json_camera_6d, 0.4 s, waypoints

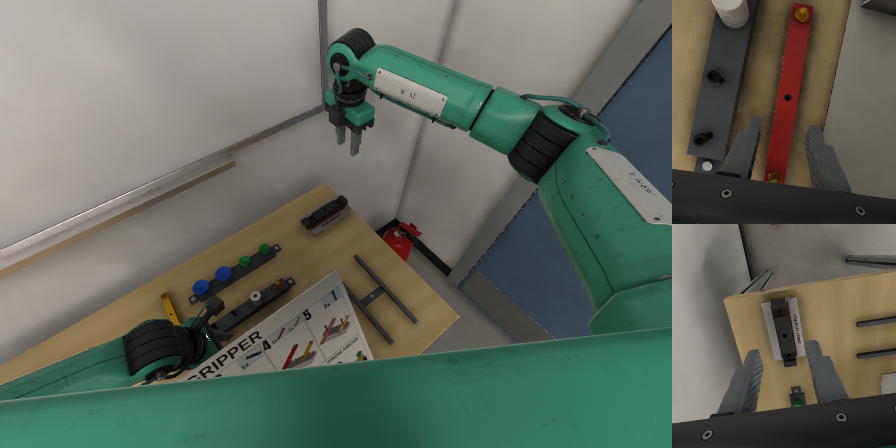R 28 -191 729, 0 57 82, 63 64 -44, 40. L -229 269 672, 30 33 89, 65 62 -45, 40. Base. Camera 741, 0 -57 -82
{"right": {"position": [0.028, -0.191, 0.729], "rotation": [0.780, -0.514, 0.358, 0.626, 0.641, -0.444], "gripper": 0.040}, "left": {"position": [-0.229, 0.269, 0.672], "rotation": [0.703, -0.710, 0.031, 0.645, 0.620, -0.446], "gripper": 0.040}, "base": [0.000, 0.000, 0.000]}

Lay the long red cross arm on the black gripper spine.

{"right": {"position": [0.028, -0.191, 0.728], "rotation": [0.780, -0.514, 0.358, 0.626, 0.641, -0.444], "gripper": 0.040}, "left": {"position": [-0.229, 0.279, 0.687], "rotation": [0.703, -0.711, 0.030, 0.646, 0.620, -0.446], "gripper": 0.040}, "base": [0.000, 0.000, 0.000]}
